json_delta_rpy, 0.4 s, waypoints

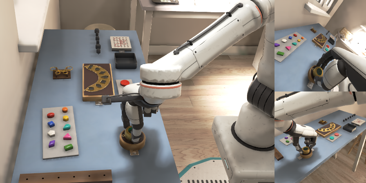R 519 153 48, -2 -1 -100, 13 -99 1, 37, tips 20 36 176, 34 94 178, 8 95 178, -14 60 80, -31 59 72. Base. Camera 596 865 684, -9 -81 -57, -100 6 8

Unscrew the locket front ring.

{"arm": {"position": {"x": 1.6, "y": 0.0, "z": 2.0}, "rotation": {"roll": 0.3, "pitch": -0.6, "yaw": 48.0}, "grip": 0.17, "thumb": {"thumb_x": 6.2, "thumb_y": 39.5, "thumb_z": -14.0}, "index": {"index_x": -2.7, "index_y": -20.1, "index_z": -6.0}, "middle": {"middle_x": -0.3, "middle_y": -19.3, "middle_z": -7.7}, "ring": {"ring_x": -0.6, "ring_y": 1.1, "ring_z": -0.5}, "little": {"little_x": 0.6, "little_y": 0.0, "little_z": -0.1}}, "base": {"forward": -0.4, "left": 0.1, "turn_left": 0.0}}
